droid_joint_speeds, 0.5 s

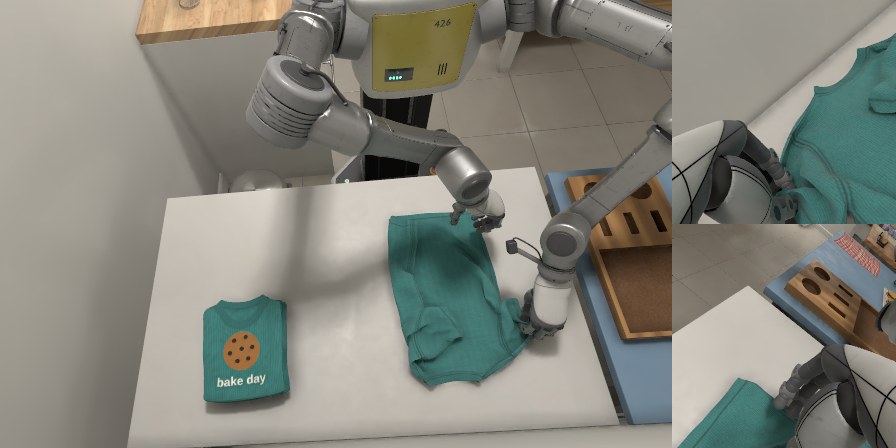R joints 111 34 -109 122 89 -30 18, 470 68 93, 0 -24 -97, -1 97 -24, 39, tips 14 23 134, 25 78 135, 6 78 135, -11 79 131. L joints 101 48 -136 104 23 -29 121, 697 164 17, 2 -2 -100, -99 17 -2, 0, tips 19 -49 131, 23 -63 136, 6 -60 134, -11 -57 131. Torso joints 650. Base. Camera 868 -201 938, -45 -4 -89, 8 99 -8

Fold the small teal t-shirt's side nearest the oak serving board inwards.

[0.00, 0.00, -0.01, 0.01, -0.02, 0.00, 0.01, 0.63, 0.000, 0.000, 0.000, 0.000, 0.000, 0.000, 0.000, 0.000, 0.000, 0.000, 0.000, 0.000, 0.04, 0.14, 0.13, -0.01, 0.34, 0.17, -0.35, 1.00, 0.000, -0.002, -0.001, 0.000, 0.000, 0.000, 0.000, 0.000, 0.000, 0.000, 0.000, 0.000, 0.003, 0.000, 0.000, 0.000]
